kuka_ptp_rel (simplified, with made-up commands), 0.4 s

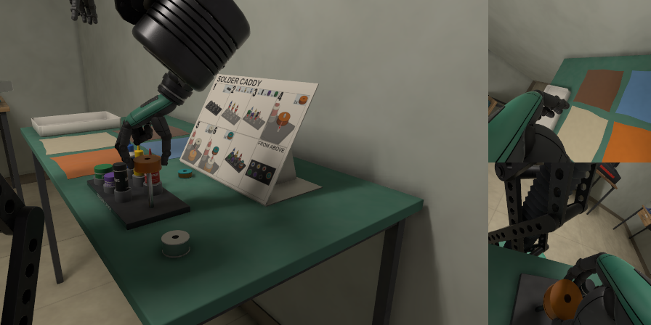R joints -36 48 16 122 85 -87 -93, 209 -290 119, 2 1 -100, -24 97 0, 48, tips 15 14 124, 24 78 125, 6 76 125, -10 43 56, -22 42 51. L joints 62 -17 -18 72 -8 -100 23, 596 -20 424, 0 0 -100, -100 0 0, 96, tips 15 12 123, 21 -106 124, 4 -106 125, -13 -107 122, -28 -104 102. Torso joints 418. Base. Camera -471 -507 334, 95 2 -30, 3 -100 0

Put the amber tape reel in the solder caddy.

R: PTP_REL {A1 0.31, A2 -0.28, A3 -1.39, A4 -1.35, A5 -0.80, A6 0.93, A7 -1.14}
R: GRIP(33.9)
